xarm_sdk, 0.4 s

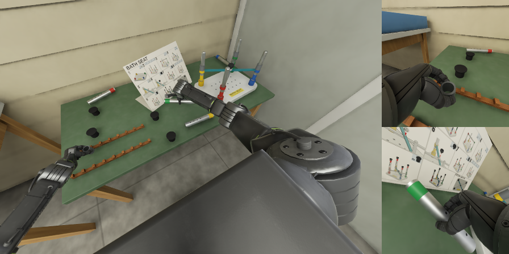R 676 -269 71, 1 0 -100, 92 -38 1, 25, tips 14 21 104, 17 59 105, 3 58 105, -11 57 103, -24 55 91. L 593 280 75, 44 -51 -74, -76 -65 0, 28, tips 13 -18 105, 20 -58 105, 6 -59 105, -8 -35 47, -18 -35 43. Base. Camera 117 -35 652, 49 -28 -82, -49 -87 0
right.set_servo_cartesian([676.0, -268.8, 71.0, 179.5, -0.1, 67.7])
right.set_gripper_position(259)
right.move_thumb(14.3, 21.0, 104.3)
right.move_index(16.7, 58.5, 105.3)
right.move_middle(3.2, 57.9, 105.1)
right.move_ring(-10.9, 56.5, 102.6)
right.move_little(-23.6, 55.0, 91.4)
left.set_servo_cartesian([592.7, 279.5, 75.5, 179.8, -42.0, -49.1])
left.set_gripper_position(294)
left.move_thumb(13.0, -17.7, 104.5)
left.move_index(19.6, -57.7, 105.0)
left.move_middle(5.7, -58.5, 105.2)
left.move_ring(-8.5, -35.2, 47.2)
left.move_little(-18.2, -35.0, 42.9)
base.move(0.0, 0.0, 0.0)

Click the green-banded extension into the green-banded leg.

right.set_servo_cartesian([675.6, -269.1, 84.6, 179.7, 0.0, 67.7])
right.set_gripper_position(104)
right.move_thumb(14.2, 49.1, 93.2)
right.move_index(16.6, 41.5, 100.3)
right.move_middle(4.1, 49.3, 102.2)
right.move_ring(-9.9, 51.9, 101.0)
right.move_little(-23.5, 54.8, 91.4)
left.set_servo_cartesian([592.7, 279.7, 75.4, 179.9, -42.0, -49.1])
left.set_gripper_position(142)
left.move_thumb(13.2, -29.6, 102.3)
left.move_index(19.0, -53.5, 104.1)
left.move_middle(5.4, -52.1, 103.2)
left.move_ring(-8.5, -35.3, 46.9)
left.move_little(-17.9, -35.0, 43.0)
base.move(-0.2, 0.0, 0.0)
